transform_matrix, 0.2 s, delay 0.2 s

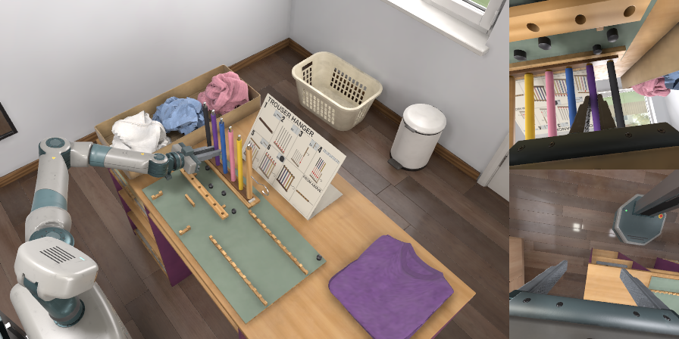R 332 -505 312, 0 0 -100, 0 100 0, 128. L 740 453 123, 94 0 -35, 0 100 0, 17. Base. Camera 143 -552 1442, 39 49 -78, 79 -62 0
right matrix: -1.000 0.000 -0.002 0.332 0.000 1.000 0.001 -0.505 0.002 0.001 -1.000 0.312; gripper: 0.128
left matrix: -0.349 0.004 0.937 0.740 -0.001 1.000 -0.004 0.453 -0.937 -0.002 -0.349 0.123; gripper: 0.017
base: 0.000 0.000 0.000

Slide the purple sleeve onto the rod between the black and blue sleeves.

left matrix: -0.349 0.004 0.937 0.740 -0.001 1.000 -0.004 0.452 -0.937 -0.002 -0.349 0.123; gripper: 0.032
